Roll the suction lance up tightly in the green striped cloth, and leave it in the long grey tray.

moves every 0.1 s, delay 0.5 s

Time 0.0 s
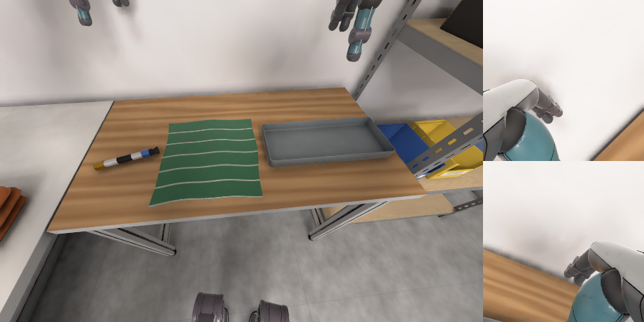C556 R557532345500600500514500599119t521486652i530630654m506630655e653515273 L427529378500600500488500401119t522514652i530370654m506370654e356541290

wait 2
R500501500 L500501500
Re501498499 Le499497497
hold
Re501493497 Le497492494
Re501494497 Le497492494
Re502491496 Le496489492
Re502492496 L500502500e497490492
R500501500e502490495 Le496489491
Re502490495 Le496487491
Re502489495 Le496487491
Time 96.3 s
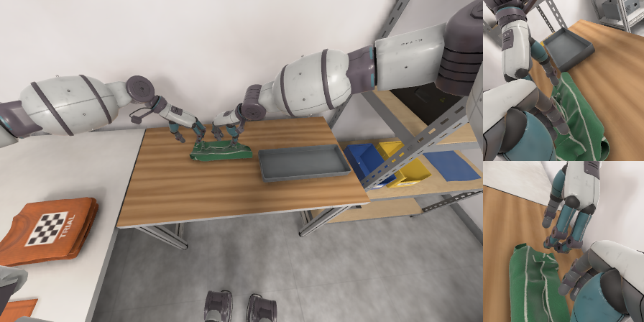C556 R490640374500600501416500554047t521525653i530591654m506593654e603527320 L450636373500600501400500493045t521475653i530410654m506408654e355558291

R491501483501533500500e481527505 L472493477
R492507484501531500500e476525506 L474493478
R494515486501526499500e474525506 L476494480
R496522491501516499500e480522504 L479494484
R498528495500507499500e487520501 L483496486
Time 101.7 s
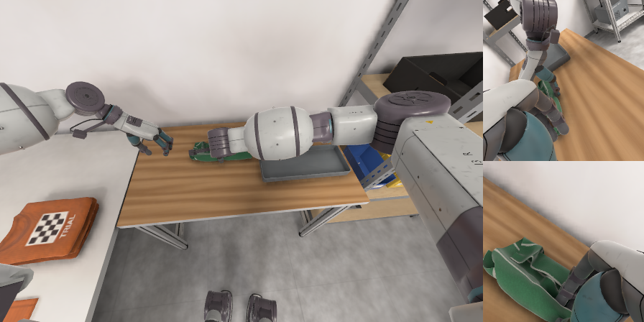C556 R484653364500600503491497600018t521532654i528571655m506570655e597566320 L424629351500600500400500493044t521475653i530410654m506410654e339546263

R500492498
Ri501480492m500488494
hold
hold
R500500500
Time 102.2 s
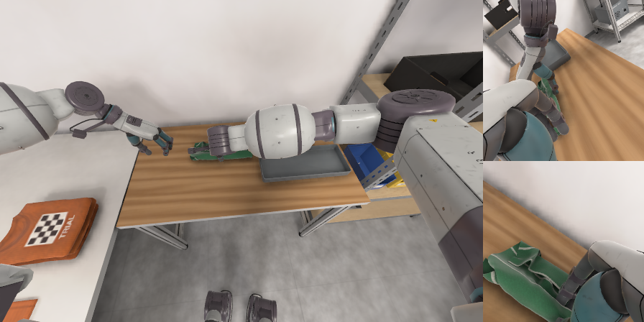C556 R484649363500600503491497600018t520532654i528571655m506571656e598564319 L424629351500600500400500493044t521475653i530410654m506410654e339546262

hold
hold
hold
hold
hold
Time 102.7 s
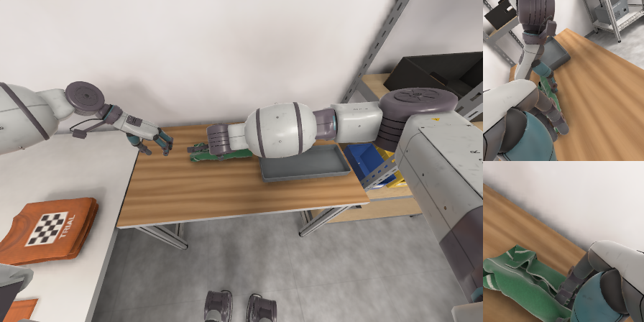C556 R484648363500600503491497600018t520532654i530571655m505571656e598564319 L424629351500600500400500493044t521475653i530410654m506410654e339546262

hold
R500492498e501492502
R501483495e503487502
R501470492e505481502 L500500500
R501461489e507478501
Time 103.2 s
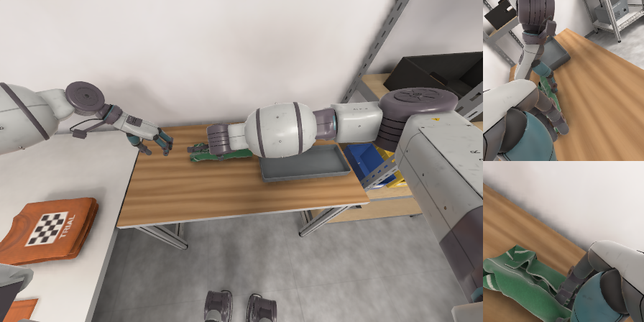C556 R484648363500600503491497600018t520533654i530571655m505572656e598564319 L424629351500600500400500493044t521475653i530410654m506410654e339546263

R503453487e509474501
R508453485e513473499
R519459481e522475494
R531467479e532478488
R541480479e541486482
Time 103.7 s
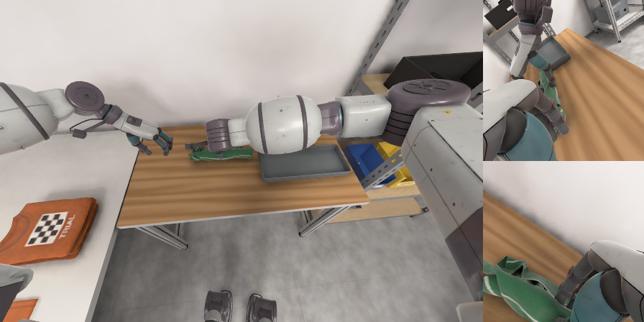C556 R484640361500600503491497600018t520533654i530571655m505572656e599559320 L424629351500600500400500493044t521475653i530410654m506410654e339546263

R547491479e545492477
R549499480e548496472
R549500481e547495469
R549502480e546496466
R549502480e546496463
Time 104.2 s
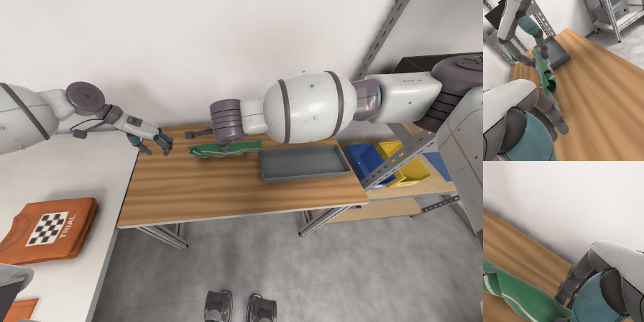C556 R493620352500600504491496600018t520533654i530571655m505572656e609547318 L424630351500600500400500493044t521475653i530410654m506410654e339546263

R549501481e545496459
R549501481e544496456
R550501481e543496452
R550502481e542496448
R550501483e538495445
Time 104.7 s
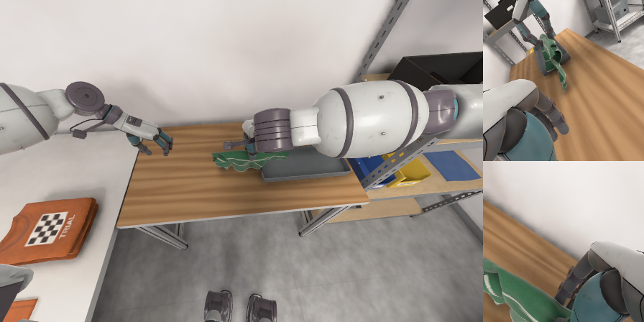C556 R518619342500600503491497600018t520533654i530571655m505572656e632544303 L424629351500600500400500493044t521475653i530410654m506410654e339546263

R551503486e535495442
R552504491499500500500e532495440
R551506494498500500500e527497442
R549507498e522496447
R544507501498500500500
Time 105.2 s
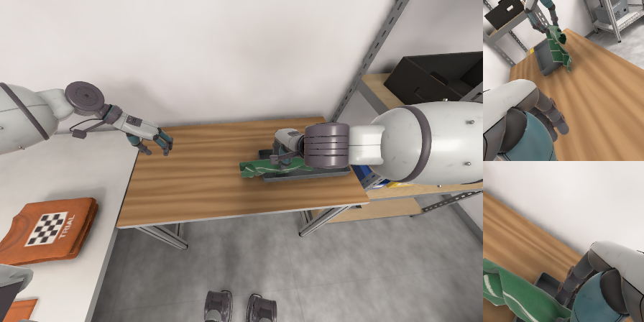C556 R543620332500600503491497600018t520533654i530571655m505572656e655543279 L424629351500600500400500493044t521475653i530410654m506410654e339546262

R534505503
R522504502
R510502501
R504500501
R500499501499500499500
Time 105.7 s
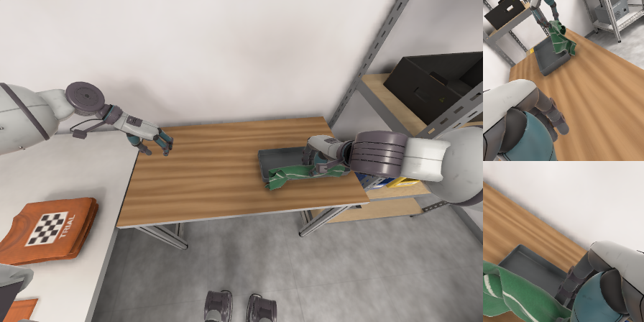C556 R568622328500600501491499600018t520533654i530571655m505572656e670541250 L424629351500600500400500493044t521475653i530410654m506410654e339546263

hold
R499500500500500500500
hold
hold
hold
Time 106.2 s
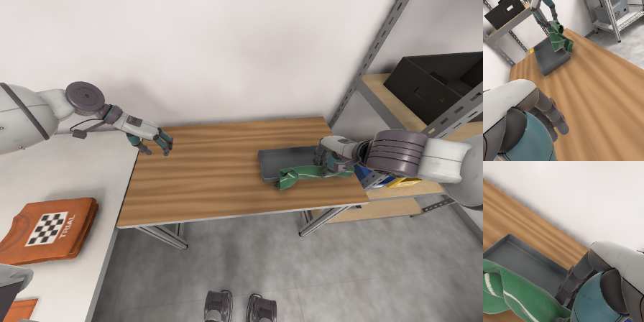C556 R576624329499600500491500600018t520533654i530571655m505572656e673540240 L424629351500600500400500493044t521475653i530410654m506410654e339546263

hold
hold
hold
hold
hold
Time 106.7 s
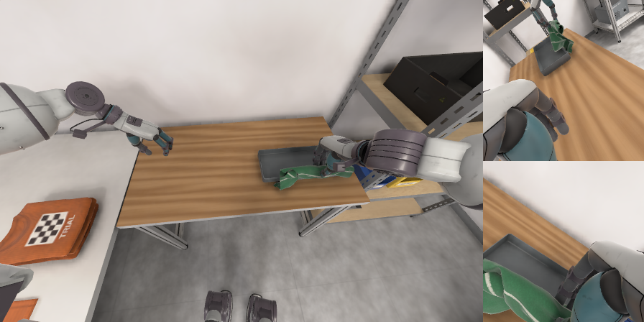C556 R576624329500600500491500600018t520533654i530571655m505572656e673540241 L424629351500600500400500493044t521475653i530410654m506410654e339546263

hold
hold
hold
hold
hold
hold
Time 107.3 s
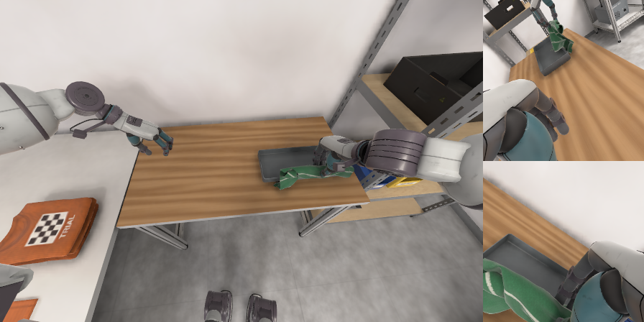C556 R576624329500600500491500600018t520533654i530571655m505572656e673540241 L424629351500600500400500493044t521475653i530410654m506410654e339546263

hold
hold
hold
hold
R500506503500501500500
R499514508498502500500
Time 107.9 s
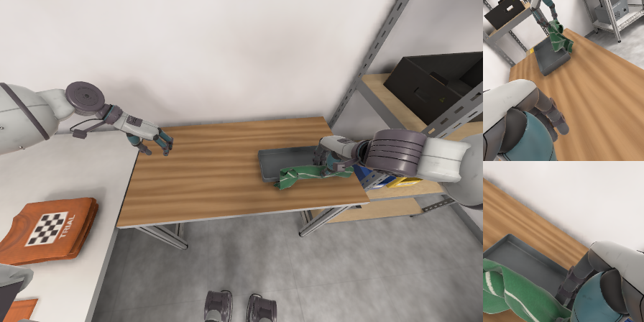C556 R576624329500600500491500600018t520533654i530571655m505572656e673540240 L424629351500600500400500493044t521475653i530410654m506410654e339546263

R498523517494503499500
R498527525490503499500e486502540
R497528531486501499500e482497548
R497526533483500499500
R497524531483500499500
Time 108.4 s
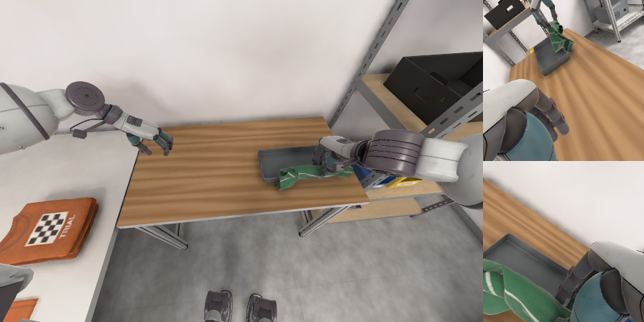C556 R576625330500600500491500600018t520533654i530571655m505572656e673541241 L424629351500600500400500493044t521475653i530410654m506410654e339546263

R497523528484500499500
R498523525486500499500
R498521522488500499500
R499518515492500499500e483504524
R499514509496500499500e489503515
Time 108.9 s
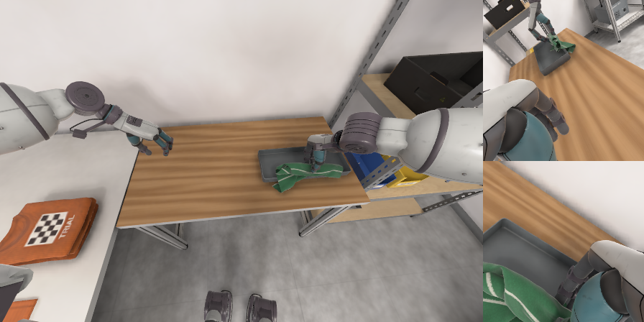C556 R575639342501597477494523597018t520533654i530571655m505572656e666541260 L424629351500600500400500493044t521475653i530410654m506410654e339546263

R500508503
hold
hold
hold
hold
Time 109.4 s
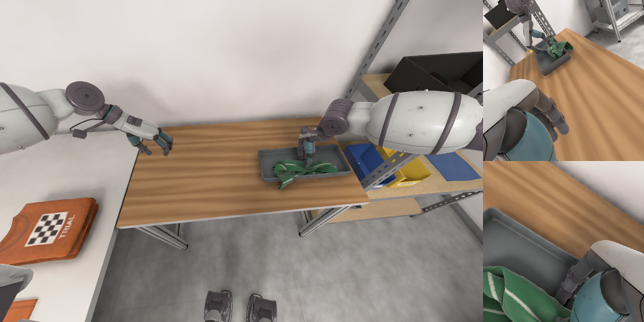C556 R574649352502590457495543590018t521533654i530571655m505572656e655543279 L424629351500600500400500493044t521475653i530410654m506410654e339546262

hold
hold
hold
hold
hold
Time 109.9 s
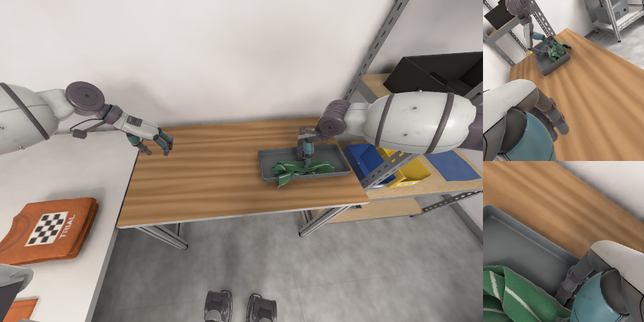C556 R574650352503590457495543590018t521532654i530571655m505571656e654544281 L424629351500600500400500493044t521475653i530410654m506410654e339546263

hold
hold
hold
hold
hold
hold
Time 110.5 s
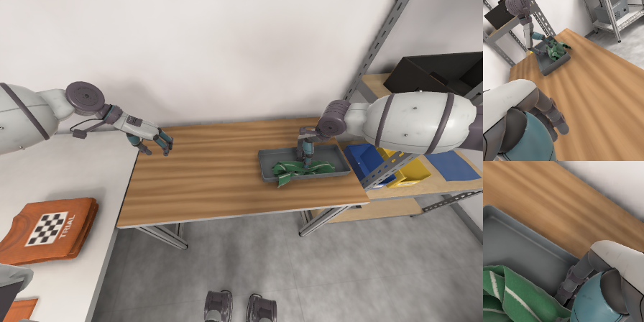C556 R574650352503590457495543590018t521532654i530571655m505571656e654544281 L424629351500600500400500493044t521475653i530410654m506410654e339546263

hold
hold
hold
hold
hold
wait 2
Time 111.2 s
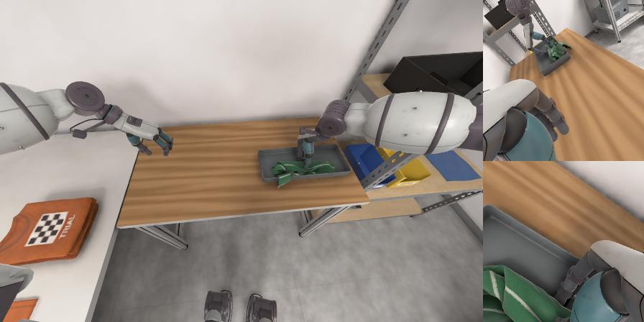C556 R574650352503590457495543590018t521532654i530571655m505571656e654544281 L424629351500600500400500493044t521475653i530410654m506410654e339546263

hold
hold
hold
hold
hold
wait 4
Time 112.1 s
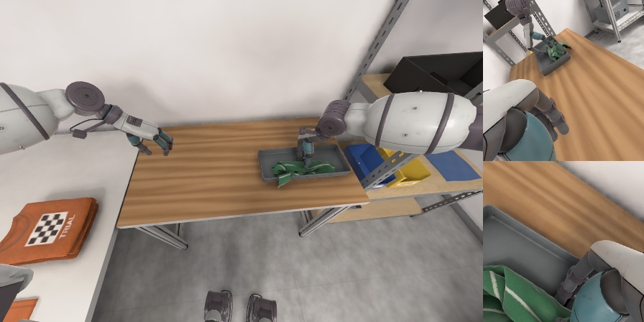C556 R574650352503590457495543590018t521532654i530571655m505571656e654544281 L424629351500600500400500493044t521475653i530410654m506410654e339546263

hold
hold
hold
hold
hold
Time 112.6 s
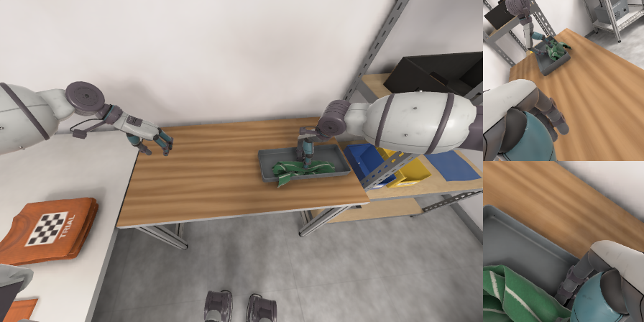C556 R574650352503590457495543590018t521532654i530571655m505571656e654544281 L424629351500600500400500493044t521475653i530410654m506410654e339546263

hold
hold
hold
hold
hold
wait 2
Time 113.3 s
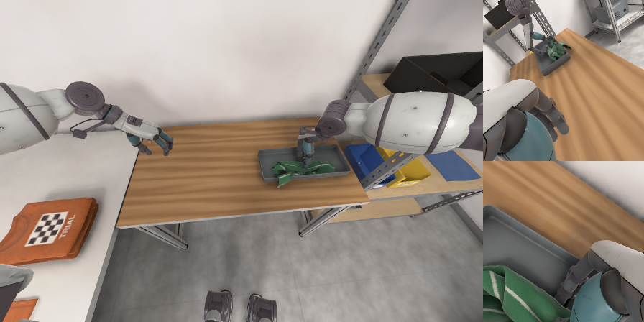C556 R574650352503590457495543590018t521532654i530571655m505571656e654544281 L424629351500600500400500493044t521475653i530410654m506410654e339546263

hold
hold
hold
hold
hold
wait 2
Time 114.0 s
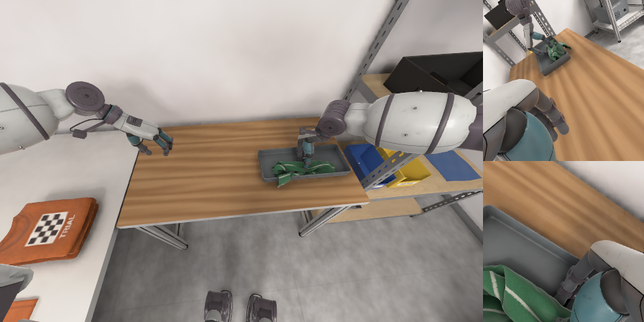C556 R574650352503590457495543590018t521533654i530571655m505571656e654544281 L424629351500600500400500493044t521475653i530410654m506410654e339546263

hold
hold
hold
hold
hold
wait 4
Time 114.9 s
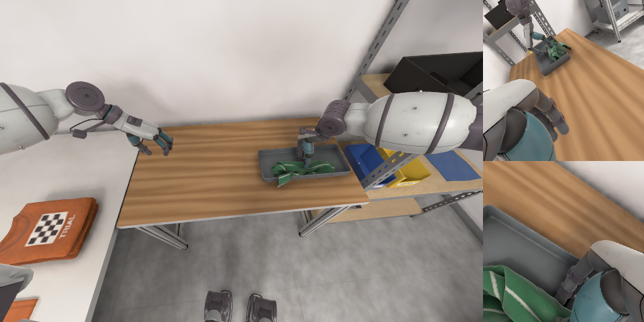C556 R574650352503590457495543590018t521533654i530571655m505571656e654544281 L424629351500600500400500493044t521475653i530410654m506410654e339546263

hold
hold
hold
hold
hold
hold
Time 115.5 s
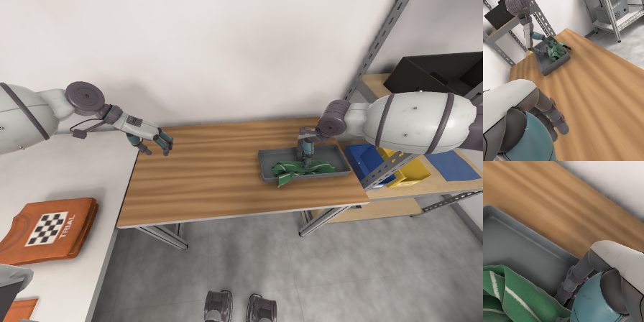C556 R574650352503590457495543590018t521533654i530571655m505571656e654544281 L424629351500600500400500493044t521475653i530410654m506410654e339546263

hold
hold
hold
hold
hold
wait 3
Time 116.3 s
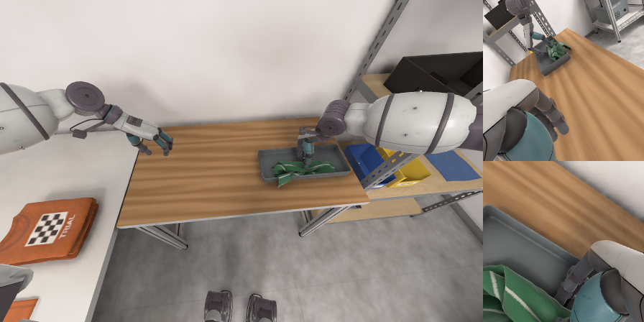C556 R574650352503590457495543590018t521533654i530571655m505571656e654544281 L424629351500600500400500493044t521475653i530410654m506410654e339546263

hold
hold
hold
hold
hold
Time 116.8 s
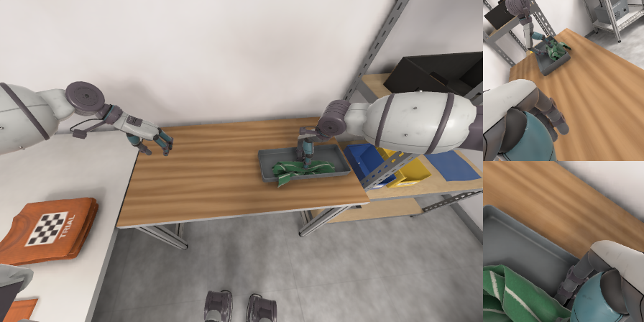C556 R574650352503590457495543590018t521533654i530571655m505571656e654544281 L424629351500600500400500493044t521475653i530410654m506410654e339546263

hold
hold
hold
hold
hold
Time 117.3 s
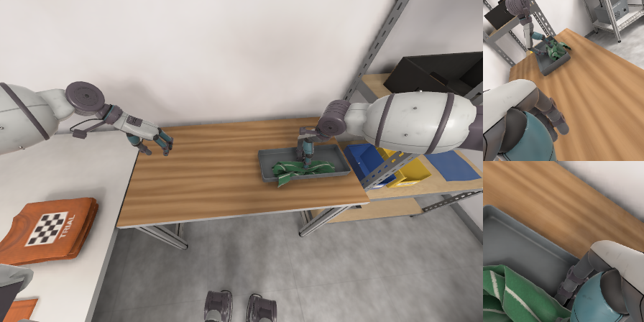C556 R574650352503590457495543590018t521533654i530571655m505571656e654544281 L424629351500600500400500493044t521475653i530410654m506410654e339546263

hold
hold
hold
hold
hold
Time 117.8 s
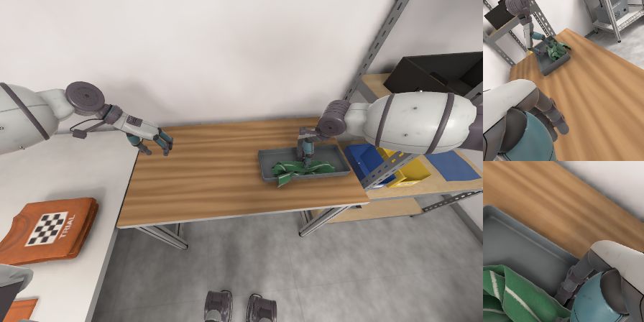C556 R574650352503590457495543590018t521533654i530571655m505571656e654544281 L424629351500600500400500493044t521475653i530410654m506410654e339546263

hold
hold
hold
hold
hold
hold
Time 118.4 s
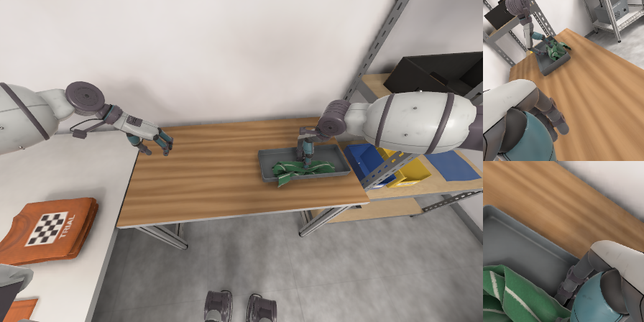C556 R574650352503590457495543590018t521533654i530571655m505571656e654544281 L424629351500600500400500493044t521475653i530410654m506410654e339546263

hold
hold
Rt503532490
Rt503519494i499492497m501495498
Rt503518495
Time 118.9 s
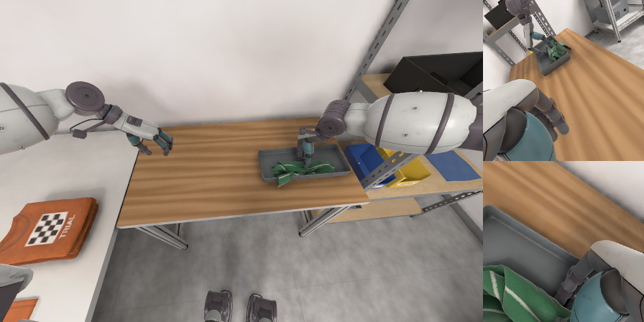C556 R574650352503590457495543590018t521533654i530571655m505571656e654544281 L424629351500600500400500493044t521475653i530410654m506410654e339546263

Rt503519494i499491496m500496499
Rt504521493i500489495m500495498
Rt504522493i500488495m500494498
Rt504523492i500487495
Rt504524492
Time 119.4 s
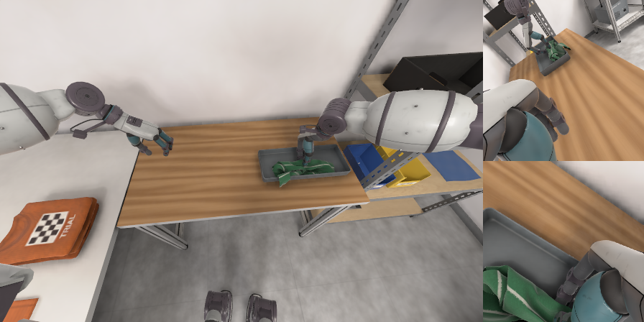C556 R574649353503590457495543590000t520544651i530562652m506563652e654543281 L424629351500600500400500493044t521475653i530410654m506410654e339546263

R501506499i499486494m501493497
R501504502505500501500t504525491
R500503504511500501500i498485494
R500502506516500501500
R500503507518500501500m500494497
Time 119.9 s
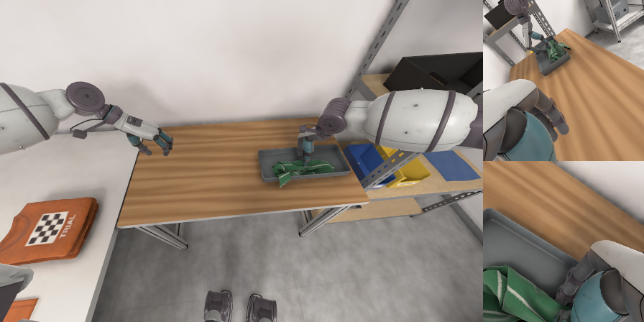C556 R574649353503590457495543590000t520544652i530562653m506563653e654543281 L424629351500600500400500493044t521475653i530410654m506410654e339546263

R500504508518500502500t505526490i501485493m500494497e510509483
R499503508518500502500e509510484
R499501508518500501500m500494497
R499504506517500501500t504526491
R500504506516500501500
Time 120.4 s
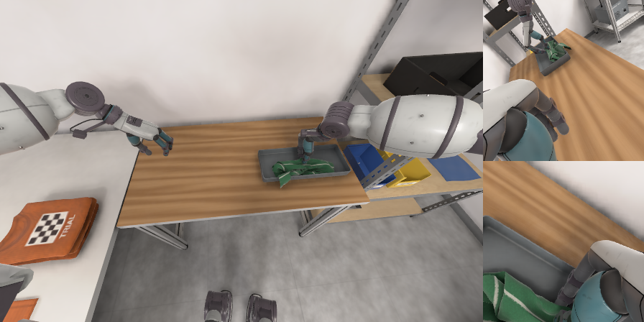C556 R573648356502596471494530595000t519544652i528562654m507561653e656544278 L424629351500600500400500493044t521475653i530410654m506410654e339546263

R499507505514500501500
R500508503509500501500i496484493m501494497
hold
R501506501t504523491
Ri492486494m501492497
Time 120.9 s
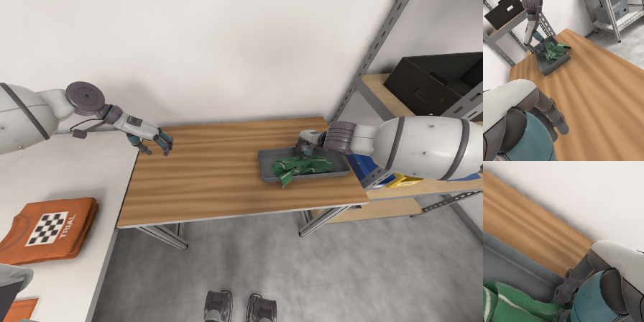C556 R573649361500600499494501600000t521546652i533561654m506560652e660550270 L424629351500600500400500493044t521475653i530410654m506410654e339546263

hold
Rt504523491
Ri495483493m501491496
hold
Rt504524490
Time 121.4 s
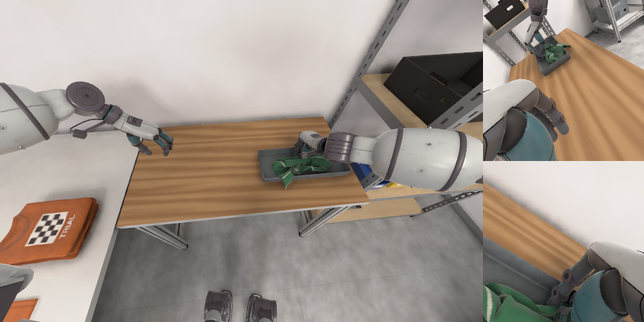C556 R573650363499600509494491599000t521549652i537560654m506561653e661554267 L424629351500600500400500493044t521475653i530410654m506410654e339546263

Rm501491496
Rt504526490
hold
R500497499499500500500
R500490498497499500500i494484493
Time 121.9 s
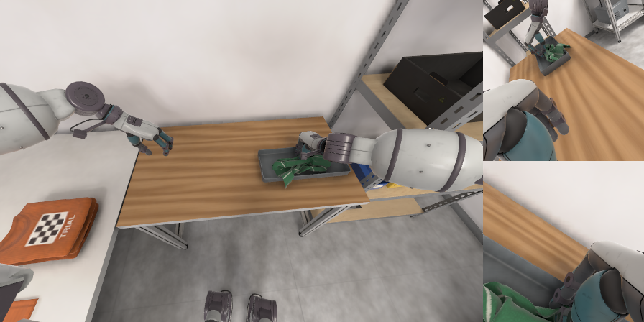C556 R573651363499600510494490599000t520548652i535560654m505560654e661555267 L424629351500600500400500493044t521475653i530410654m506410654e339546263

R501481496495498499500e502481502
R501476495493498499500i496483492e502476502
R500473493493498499500i501481491e502477501
R500473492494498499500e503479498
R501474489494499499500
R501471490494500499500
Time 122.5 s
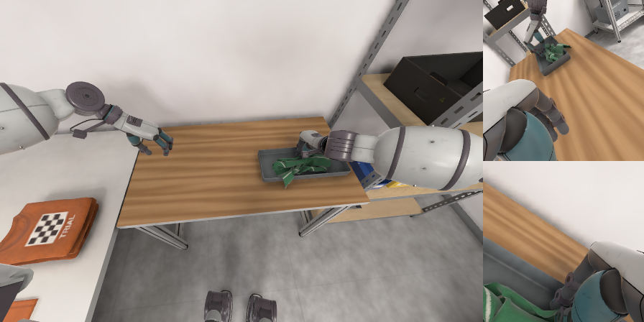C556 R573649362499600507493493600000t519548653i530561654m505560654e662554266 L424629351500600500400500493044t521475653i530410654m506410654e339546263

R501472489494500499500
R500473488494500500500
R501474487493500500500
R501475486492500499500e502481497
R500475485492500499500
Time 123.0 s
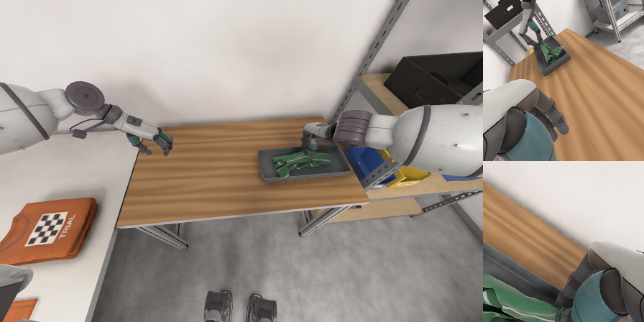C556 R573635357501600497491503600000t519548653i528563655m505560655e663543266 L424629351500600500400500493044t521475653i530410654m506410654e339546263

R499476484491500499500
R500476485490500499500
R499476485491500499500
R496474487491500499500
R493471489492500499500e495482506
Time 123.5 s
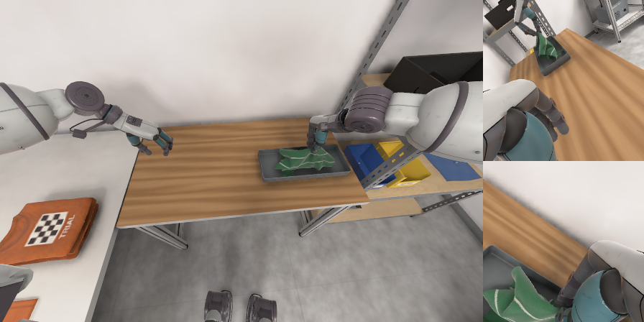C556 R574622350501599486491514599000t519548653i528563655m505560655e665535263 L424629351500600500400500493044t521475653i530410654m506410654e339546263

R491467492492500499500
R489466493493500499500
R489471494494500499500
R490475496495500499500
R493482498
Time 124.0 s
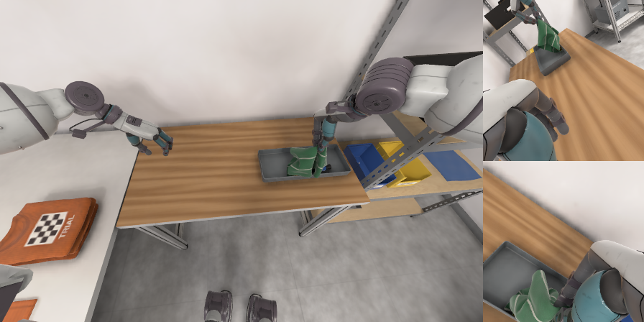C556 R573610341502596472491528595000t519548653i528563655m505560655e665529262 L424629351500600500400500493044t521475653i530410654m506410654e339546263

R497491499498500500500
hold
hold
hold
hold
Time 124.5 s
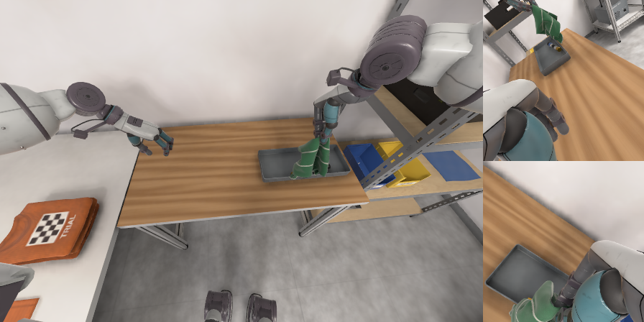C556 R568596338504593463492538592000t519548653i528563655m505560655e662522266 L424630351500600500400500493044t521475653i530410654m506410654e339546263

hold
hold
hold
hold
hold
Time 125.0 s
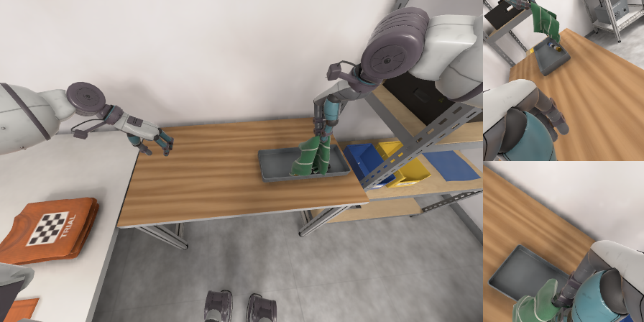C556 R568594338504592462492538592000t519548653i528563655m505560655e662521266 L424630351500600500400500493044t521475653i530410654m506410654e339546263

hold
hold
hold
hold
hold
